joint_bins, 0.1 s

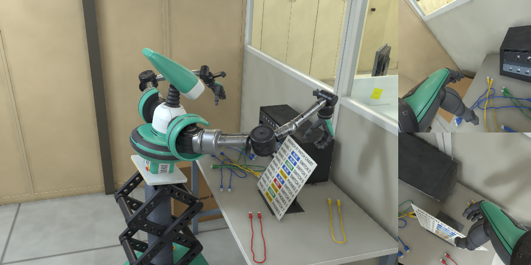R joints 107 49 -71 57 88 -105 27, 572 -356 1077, -47 30 -83, 84 -15 -53, 56, tips 15 11 124, 21 82 125, 4 82 125, -12 83 122, -27 85 109. L joints 158 80 -131 123 -108 82 -96, 492 341 1053, 14 -17 -98, -76 -64 0, 96, tips 15 12 123, 21 -106 124, 4 -106 125, -13 -107 122, -28 -104 102. Torso joints 210. Base. Camera -501 -1483 1776, 39 83 -41, 91 -42 0

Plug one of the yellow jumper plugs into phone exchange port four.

128 125 127 123 128 126 131 148 128 128 128 128 128 128 128 128 128 128 128 128 128 128 128 128 128 128 128 128 128 128 255 128 128 128 128 128 128 128 128 128 128 128 128 128 128 128 128 128 128 128
